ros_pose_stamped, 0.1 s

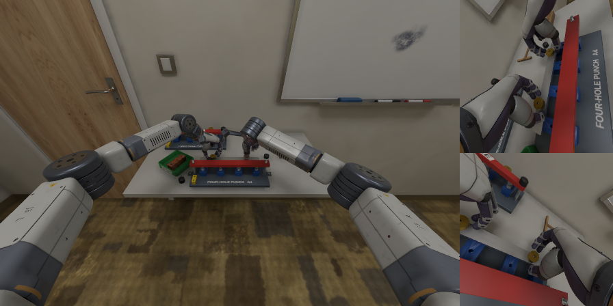R 715 -78 58, 0 -1 -100, 99 -12 0, 35, tips 15 22 124, 24 72 125, 6 72 125, -10 39 63, -22 39 58. L 714 83 57, 0 1 -100, -61 79 1, 35, tips 15 -22 124, 24 -72 125, 6 -72 125, -10 -41 64, -22 -39 58. Base. Head 0 38. Camera 136 1 527, 79 0 -62, 0 -100 0
right_pose: {position: {x: 0.7149, y: -0.0775, z: 0.0581}, orientation: {x: 0.748, y: 0.664, z: -0.003, w: 0.001}}
right_gripper: {position: 0.0348}
right_thumb: {thumb_x: 0.0149, thumb_y: 0.0219, thumb_z: 0.1242}
right_index: {index_x: 0.0242, index_y: 0.0719, index_z: 0.1250}
right_middle: {middle_x: 0.0064, middle_y: 0.0715, middle_z: 0.1253}
right_ring: {ring_x: -0.0097, ring_y: 0.0392, ring_z: 0.0630}
right_little: {little_x: -0.0217, little_y: 0.0390, little_z: 0.0581}
left_pose: {position: {x: 0.7145, y: 0.0835, z: 0.0574}, orientation: {x: -0.324, y: 0.946, z: 0.004, w: 0.002}}
left_gripper: {position: 0.0351}
left_thumb: {thumb_x: 0.0149, thumb_y: -0.0217, thumb_z: 0.1239}
left_index: {index_x: 0.0240, index_y: -0.0720, index_z: 0.1254}
left_middle: {middle_x: 0.0063, middle_y: -0.0716, middle_z: 0.1252}
left_ring: {ring_x: -0.0102, ring_y: -0.0406, ring_z: 0.0640}
left_little: {little_x: -0.0217, little_y: -0.0388, little_z: 0.0582}
base: {forward: 0.0000, left: 0.0000, turn_left: 0.000}
head: {pan: 0.003, tilt: 0.666}

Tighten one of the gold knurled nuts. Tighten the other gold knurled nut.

right_pose: {position: {x: 0.7150, y: -0.0775, z: 0.0580}, orientation: {x: 0.618, y: 0.786, z: -0.002, w: 0.000}}
right_gripper: {position: 0.0347}
right_thumb: {thumb_x: 0.0152, thumb_y: 0.0217, thumb_z: 0.1243}
right_index: {index_x: 0.0242, index_y: 0.0721, index_z: 0.1250}
right_middle: {middle_x: 0.0063, middle_y: 0.0721, middle_z: 0.1253}
right_ring: {ring_x: -0.0098, ring_y: 0.0393, ring_z: 0.0641}
right_little: {little_x: -0.0207, little_y: 0.0393, little_z: 0.0596}
left_pose: {position: {x: 0.7140, y: 0.0829, z: 0.0567}, orientation: {x: -0.483, y: 0.876, z: 0.001, w: -0.001}}
left_gripper: {position: 0.0349}
left_thumb: {thumb_x: 0.0146, thumb_y: -0.0219, thumb_z: 0.1239}
left_index: {index_x: 0.0240, index_y: -0.0710, index_z: 0.1254}
left_middle: {middle_x: 0.0065, middle_y: -0.0717, middle_z: 0.1252}
left_ring: {ring_x: -0.0100, ring_y: -0.0406, ring_z: 0.0652}
left_little: {little_x: -0.0207, little_y: -0.0388, little_z: 0.0597}
base: {forward: 0.0001, left: 0.0000, turn_left: 0.000}
